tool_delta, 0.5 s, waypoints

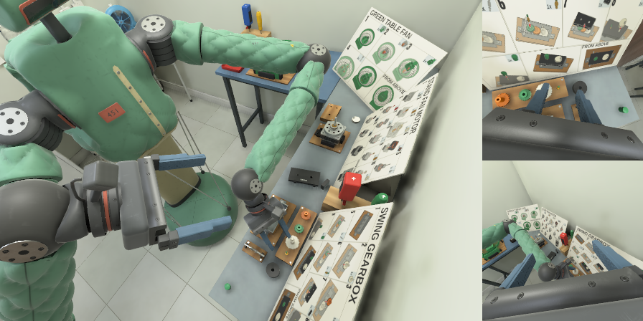R -106 300 160, 81 48 34, 39 0 -92, 110. L -16 712 190, 33 79 -51, -85 1 -53, 51. Camera 824, -15 81 56, 98 18 0

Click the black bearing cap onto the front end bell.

R499500499 L510562552493501508500
